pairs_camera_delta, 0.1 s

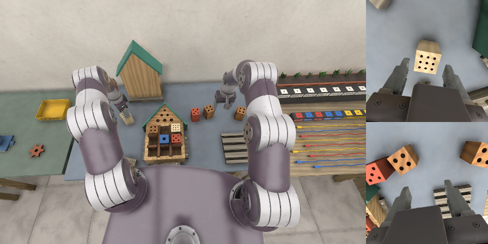R 215 -82 932, 0 49 87, 100 -5 3, 65. L -343 -59 971, 0 49 87, 66 66 -37, 65. Base. Camera 1751, 0 -49 -87

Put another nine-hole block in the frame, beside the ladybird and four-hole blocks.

R: position x=+0 y=+0 z=+0 | L: position x=-1 y=+1 z=+1 rotation rx=+0.0 ry=-0.1 rz=-0.1 | base forward=+0 left=+0 turn_left=+0.0
